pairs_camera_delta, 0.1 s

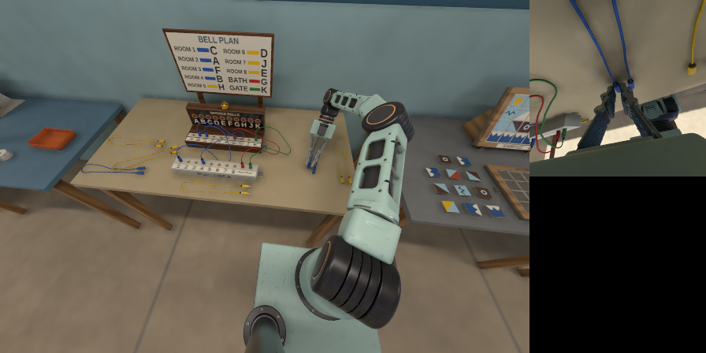R 214 -69 825, -26 90 34, 91 35 -22, 13. Base. Camera 687, 0 -55 -84

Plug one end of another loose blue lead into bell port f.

position x=-11 y=-25 z=-30 rotation rx=+1.5 ry=+0.8 rz=-0.5 grip=-13 | base forward=+0 left=+0 turn_left=+0.0
